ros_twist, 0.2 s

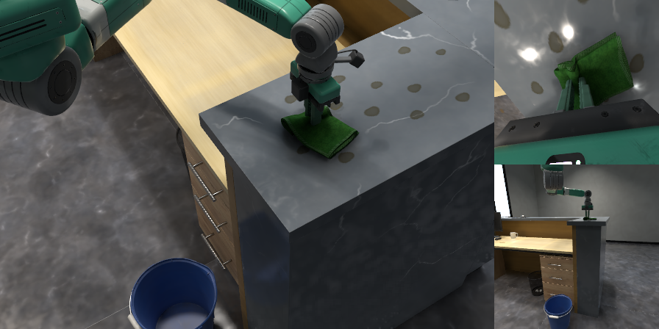R 481 -115 1104, 1 0 -100, 0 -100 0, 11. Base. Camera -27 -826 2026, 28 56 -78, 87 -49 -4

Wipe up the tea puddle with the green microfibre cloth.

twist: {linear: {x: -0.135, y: -0.014, z: -0.001}, angular: {x: 0.00, y: 0.00, z: 0.00}}
gripper: {position: 0.005}
cmd_vel: {linear: {x: 0.000, y: 0.000}, angular: {z: 0.00}}
